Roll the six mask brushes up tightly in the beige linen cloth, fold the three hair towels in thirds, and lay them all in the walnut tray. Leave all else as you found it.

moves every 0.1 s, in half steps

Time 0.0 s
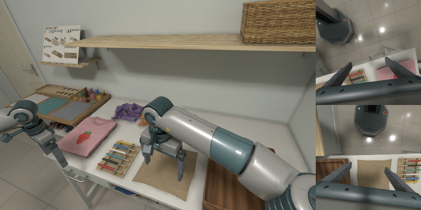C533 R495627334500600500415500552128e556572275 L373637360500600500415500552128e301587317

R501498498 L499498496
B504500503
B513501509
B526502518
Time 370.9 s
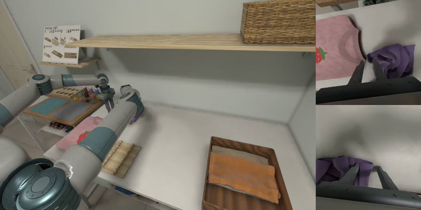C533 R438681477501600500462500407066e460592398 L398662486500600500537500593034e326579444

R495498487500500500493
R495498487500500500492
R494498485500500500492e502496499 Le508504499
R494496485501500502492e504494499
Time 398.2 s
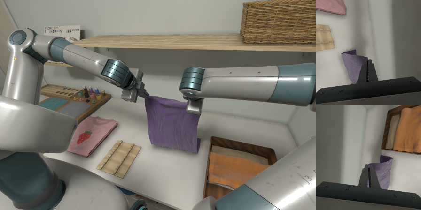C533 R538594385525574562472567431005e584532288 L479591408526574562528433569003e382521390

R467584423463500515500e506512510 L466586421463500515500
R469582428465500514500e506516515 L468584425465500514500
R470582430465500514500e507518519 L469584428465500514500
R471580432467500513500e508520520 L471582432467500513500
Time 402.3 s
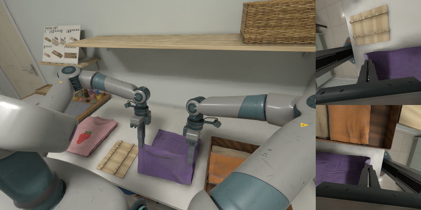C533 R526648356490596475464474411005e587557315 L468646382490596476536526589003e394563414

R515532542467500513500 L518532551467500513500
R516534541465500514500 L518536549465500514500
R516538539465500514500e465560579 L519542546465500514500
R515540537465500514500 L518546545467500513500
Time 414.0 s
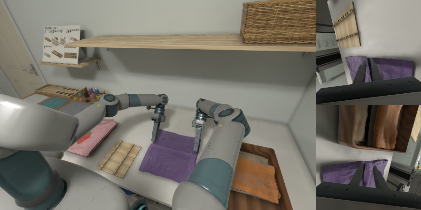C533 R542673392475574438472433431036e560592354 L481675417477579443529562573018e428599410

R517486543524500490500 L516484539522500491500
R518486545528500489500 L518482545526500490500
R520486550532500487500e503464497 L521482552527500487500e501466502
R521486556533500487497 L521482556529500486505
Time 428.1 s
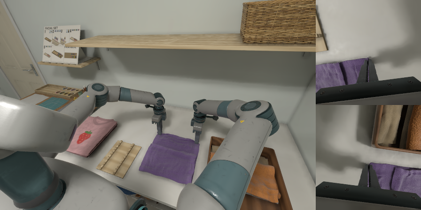C533 R549681415498600496463496407005e572578343 L491681438499600496538504593004e416585414

hold
R499490496500500500500 L497492497
R497474493 L495476493502500499500
R497458486502500499500 L493458488e491468499
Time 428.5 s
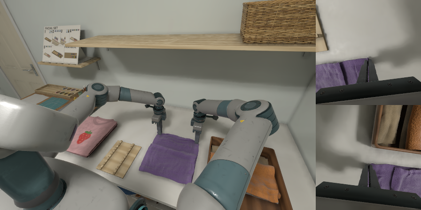C533 R549680414498600496463496407004e572577342 L491680438499600496538504593004e415584414

R495442483 L491442482
R492434475504500499500e509454479 L488434475504500499500
R491434473504500499500 L486436471
R488440470504500499500 L486440471504500499500
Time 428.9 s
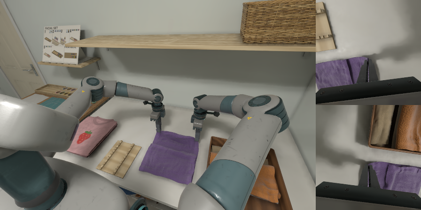C533 R548671411499600498463498407004e575570338 L490671435500600498538502593004e411576414

R489448472504500499500 L487448473504500499500
R492464480504500499500 L490464480
hold
R498492494
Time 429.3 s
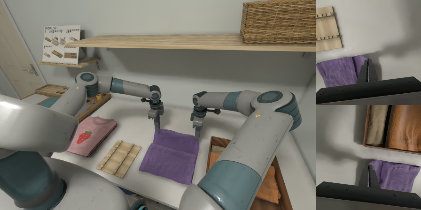C533 R546664408500600500463500407004e577565334 L488664431501600500538500593004e408571414

hold
hold
hold
R496486491 L494486491503500501500
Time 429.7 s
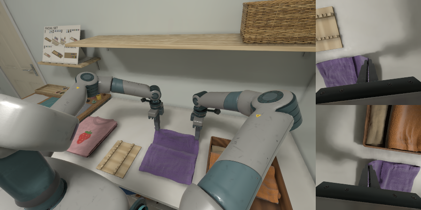C533 R546664408499600500463500407004e577564334 L488664431501600499538500593004e408571414

R493474483501500497500 L491474484504500500500
R490462476503500497500 L488462477506500498500e487466494
R487456468506500498500 L485456469
R486454465506500498500e508466473 L483456464506500498500
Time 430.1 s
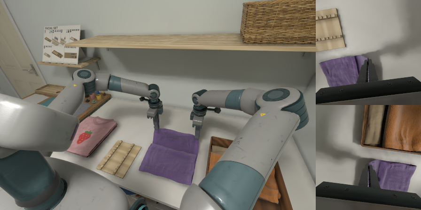C533 R545659405501600502463502407004e578561331 L487659428501600502538498593004e406565413

R484458459506500498500 L482458460
R481462454506500498500e515478468 L479462454506500500500
R480468450506500498500e524496464 L478468451506500498500
R477472442506500498500e526498462 L475472443506500498500
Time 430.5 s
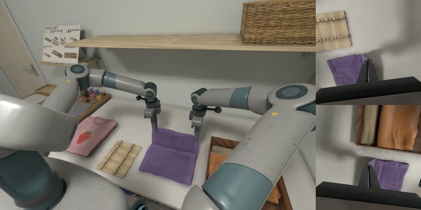C533 R542653398502600505463506407004e581556324 L484653421502600505537494593004e402559412

R475476439506500498500 L474476440506500498500
R472480436507500497500 L471480434506500498500
R470486430 L470486430507500497500
R470498426505500496500 L468498427e487474490
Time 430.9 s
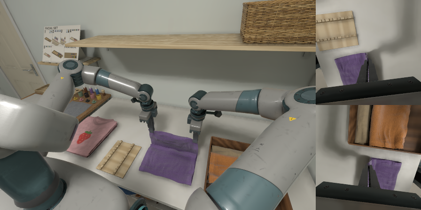C533 R538650388503600509463510408004e585554317 L480650411504600509537490592004e397553410

R469508424505500496500 L467510423506500498500
R469522422506500498500e512498476 L466522421506500498500
R469530424506500498500 L466532421
R471538428 L468538427
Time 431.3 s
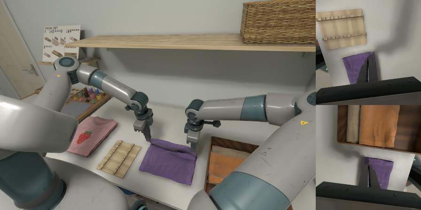C533 R534653375505599513463513408004e587553312 L475653399506599513537486592004e396550409

R475544432500500500500 L472542431
R478548440496500501500e514540503 L476548441499500503500
R481550447494500502500e517554506 L478552446495500504500
R483554453493500503500e513560512 L481554452493500505500
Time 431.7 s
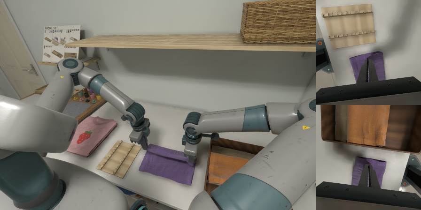C533 R530660365504599512463512408004e589558312 L471660388505599512537487592004e400552410

R486554460491500504500 L483554457491500504500
R487552467491500504500 L486552465491500504500
R489546472490500502500 L487546473491500504500
R492532480 L491532482
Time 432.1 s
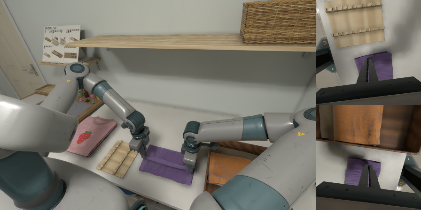C533 R528669359502600507463507407004e591566314 L469669382503600507537493592004e402559412

hold
hold
L497500497
hold
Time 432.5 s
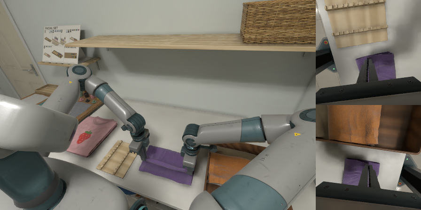C533 R527672358502600505463506407004e591567315 L469671381502600505537494593004e403561412

hold
R497502497 L496504495
R495508493 L496510489
R494514490 L494514485e511506500
R494514490500500500510 L495514483500500500510
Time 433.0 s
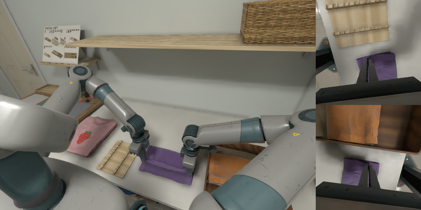C533 R527673358502600505463506407004e591568315 L468673380502600505537494593004e404561412

R494512490500500500506 L494510485500500500506
R494508490500500500510 L495508487500500500506
R494506490 L496506489
R494504490 L496504491
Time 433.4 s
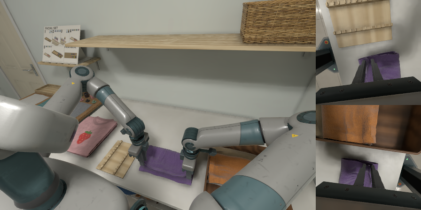C533 R526675356502600505463505407020e591570315 L468675378502600505537494593020e405562412

R492502486498500501500 L494502485498500501500
R490500480496500501500 L491500482496500501500
R488500477494500502500 L488500475494500502500
R487500473493500503500 L487500473493500503500
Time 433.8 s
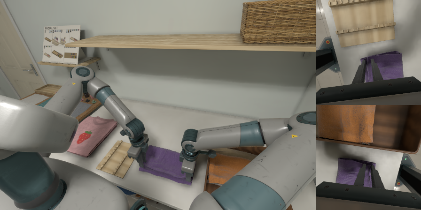C533 R525675353501600503463504407020e591570315 L467675375501600504537496593020e406563412

R486500471493500503500 L486500471493500503500
R486500471493500503500 L486500471493500503500
R486498471493500503500e497498503 L486500471493500503500
R486498471493500503500e499498503 L488500470492500501500
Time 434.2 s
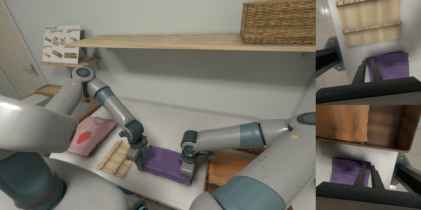C533 R523676349500600499463499407020e591571315 L465675371500600500537500593020e406564412

R487498473493500503500e499498503 L489500472492500501500
R490498476494500502509 L488500475494500502508
R493492483 L491492482
R497482493500500500511 L494484491500500500520
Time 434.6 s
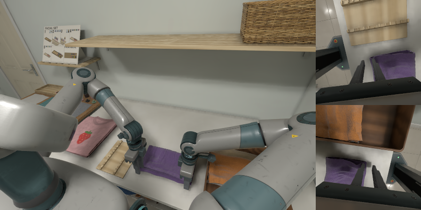C533 R522675345498600496463495407029e591570315 L463676367498600496537504593028e406564413

R500474506504500499500 L500474504504500499500
R504472516506500498512 L503472512506500498511
R508474525507500497500 L506474519507500497500
R509480529507500497508 L509478522507500497509
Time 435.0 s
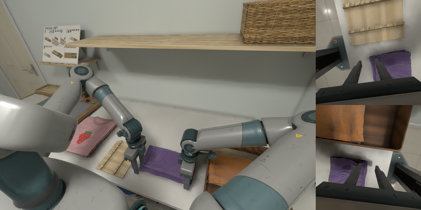C533 R523671347499600498463498407052e591568314 L464672368499600499538502593051e405561412

R510484530 L510484526
R509490527506500498500 L510490524506500498500
R506494519 L504494516
hold
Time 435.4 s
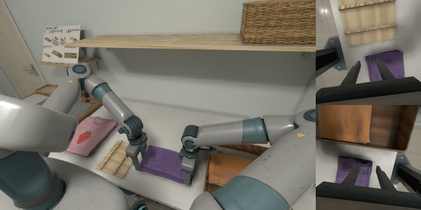C533 R524670352500600501463501407060e591566313 L466670372500600502538498593060e404559412

hold
hold
R497506499 L500508500e504502500
R495516498502500499500 L503516501502500499500
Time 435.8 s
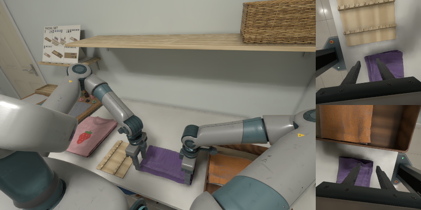C533 R524670352500600502463502407060e591567313 L466670372501600502537498593060e404559411

R493526499504500499500 L504526500504500499500
R491532499506500498497e490518523 L506532500506500498497
R489534500506500498500 L506536500506500498500
R489536500506500498500 L507538501505500496500
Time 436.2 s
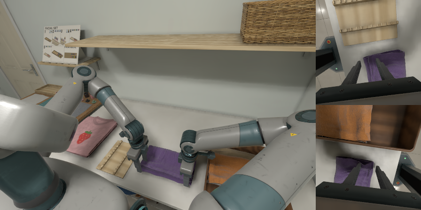C533 R523676352501600504463505407057e590569316 L467676373501600505537495593057e408562412

R491532499 L507534501505500496500
R491528499504500499500 L504528500
R494518500 L502518499
hold
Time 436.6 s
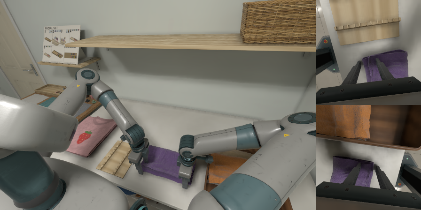C533 R522680352502600506463507407057e590573319 L468680373503600506537493593057e410566412

R497502499502500499500
R497502499500500500493 L499502498500500500493
hold
hold
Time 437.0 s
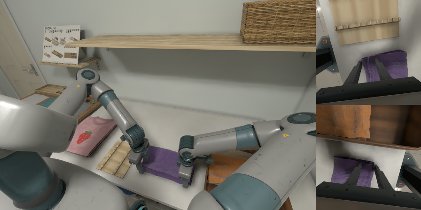C533 R522680353502600507463507407050e590573319 L468680373503600507537492593050e411566412

R497500497
R497500497500500500492 L499500498500500500493
hold
hold
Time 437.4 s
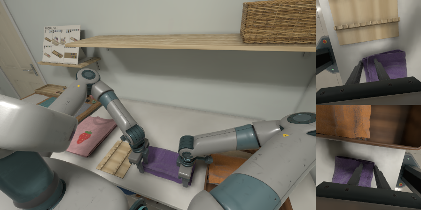C533 R522680353503600507463508408042e590573319 L468680373503600508537492592043e411566412

L497502497
R497500497498500501493 L497502497497500499492
hold
hold
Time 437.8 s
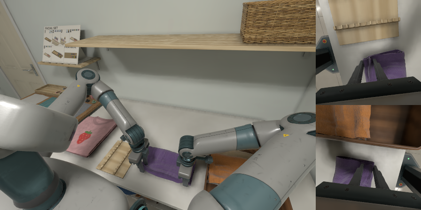C533 R522680353503600507463508408036e590573319 L468680373503600507537492593036e410566412

R499502496
R499502496498500501492 L497502497498500501492
hold
hold
hold
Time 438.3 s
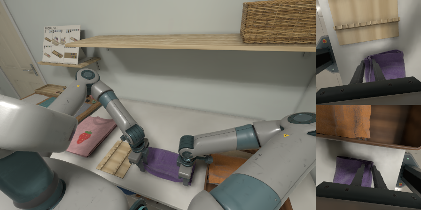C533 R522680353502600507463507408029e590573319 L468680373503600507537492593028e410566412

R499502496500500500492 L496502495498500501493
hold
hold
hold
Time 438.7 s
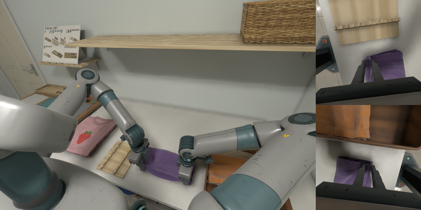C533 R522680352502600507463508408023e590573319 L468680373503600507537492592022e410566412

R497502499497500499492 L497502497498500501492
hold
hold
hold
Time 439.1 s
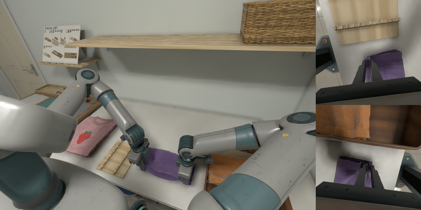C533 R522680352503600506463507407017e590573319 L468680373503600507537492592018e410566412

hold
L497502497500500500507
R498502501501500502493 L497502497500500500492
hold
R500502500500500500495
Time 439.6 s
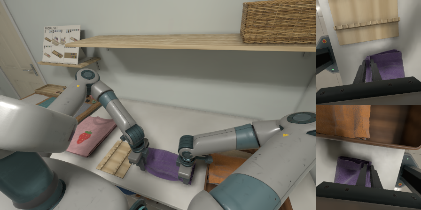C533 R522680352502600507463507407013e590573319 L468680373504600507537492592017e410566412

hold
R500502500500500500496 L497502497498500501493
hold
hold
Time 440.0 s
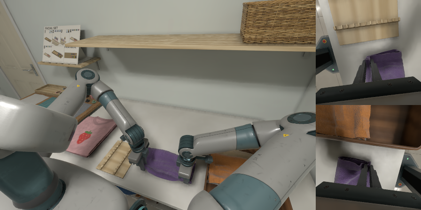C533 R522680352502600506463507407009e590573319 L468680373503600507537492592016e410566412

hold
R497502499500500500497
hold
R497502499500500500497
R498502501500500500497
R498502501500500500497
hold
R497502499500500500497
R500496500 L497496499
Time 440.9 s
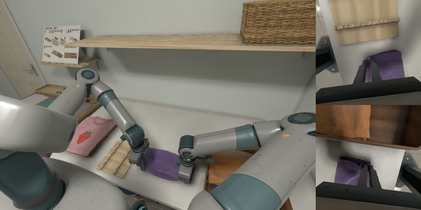C533 R522680352502600507463507407009e590573319 L468680373503600507537492592016e410566412

R500482500502500499500 L498482501500500500500
R501466504 L500466506
R501452508504500499497 L502452510502500499500
R503444512 L505444517
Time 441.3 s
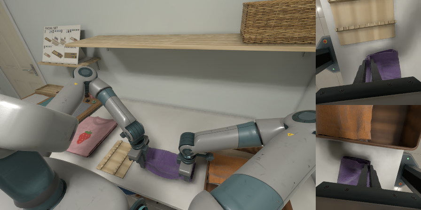C533 R523675353503600508463508408008e590571317 L469675375503600508537492592016e409563412

R505442517 L506442521502500499500
R507446523 L508446525e480456489
R509452527 L509454527e483466490
R507464523 L509464522
